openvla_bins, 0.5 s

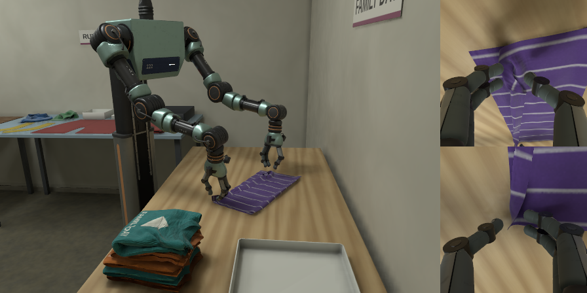R -18 177 1295, -1 88 47, 82 27 -51, 28, tips 0 -23 146, 12 22 147, -12 22 147. L 229 81 1541, -8 98 17, 67 18 -72, 28, tips 0 23 146, 12 -22 147, -12 -22 147. Base. Camera 565, -3 -96 -28

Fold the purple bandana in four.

124 130 134 128 128 128 57 128 128 128 128 128 128 128 128 128 128 112 124 120 162 132 56 128 128 128 128 128 128 128 128 128 128 128 128
